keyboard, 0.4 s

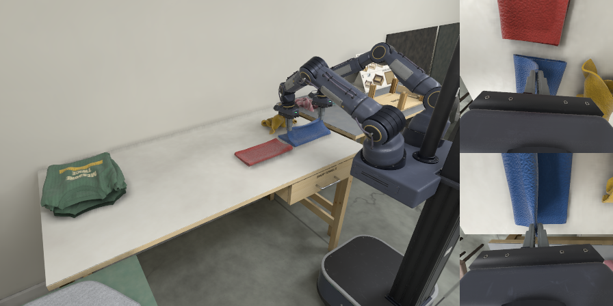R 514 685 1569, 2 99 -12, -54 11 83, 5. L 306 685 1435, 10 99 -5, -54 10 84, 4. Base. Camera 1589, -1 50 87, 100 3 0

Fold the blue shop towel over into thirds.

R> a11 f28 w19 k2 l1 L> a12 f27 w17 k2 l1 x4
